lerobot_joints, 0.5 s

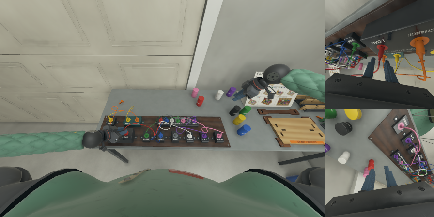R joints 58 87 -71 124 90 -62 -25, 584 -448 302, 17 30 -94, -86 51 0, 27. L joints 53 78 -107 139 -6 -34 68, 443 260 129, 55 -44 -71, 62 78 0, 26. Torso joints 865. Base. Head 0 54. Camera 131 -1 814, 58 0 -81, 0 -100 0
{"right_j1.pos": 57.7, "right_j2.pos": 86.8, "right_j3.pos": -70.7, "right_j4.pos": 124.1, "right_j5.pos": 89.5, "right_j6.pos": -61.7, "right_j7.pos": -24.5, "right_grip.pos": 25, "left_j1.pos": 52.9, "left_j2.pos": 78.5, "left_j3.pos": -107.1, "left_j4.pos": 139.0, "left_j5.pos": -5.9, "left_j6.pos": -34.3, "left_j7.pos": 67.5, "left_grip.pos": 23, "t1.pos": 864.9, "forward.pos": 0.0, "left.pos": 0.0, "turn_left.pos": 0.0, "pan.pos": 0.1, "tilt.pos": 54.1}

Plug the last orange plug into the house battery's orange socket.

{"right_j1.pos": 57.7, "right_j2.pos": 86.8, "right_j3.pos": -70.7, "right_j4.pos": 124.1, "right_j5.pos": 89.5, "right_j6.pos": -61.7, "right_j7.pos": -24.5, "right_grip.pos": 25, "left_j1.pos": 52.6, "left_j2.pos": 78.3, "left_j3.pos": -107.1, "left_j4.pos": 138.8, "left_j5.pos": -6.3, "left_j6.pos": -34.2, "left_j7.pos": 67.8, "left_grip.pos": 0, "t1.pos": 864.8, "forward.pos": 0.0, "left.pos": 0.0, "turn_left.pos": 0.0, "pan.pos": 0.0, "tilt.pos": 54.0}
